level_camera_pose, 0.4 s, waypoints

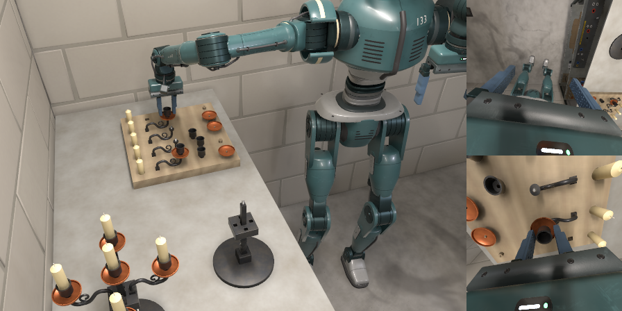R -247 821 1266, -6 100 -1, -95 -6 -31, 37. L 477 523 850, 0 100 0, -99 0 -10, 110. Base. Camera 1780, -1 63 78, 100 2 0
R438705567494600499405494469037 L619631462500600500401500490110 B500500500

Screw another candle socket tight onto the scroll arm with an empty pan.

R438705567494600499405494468000
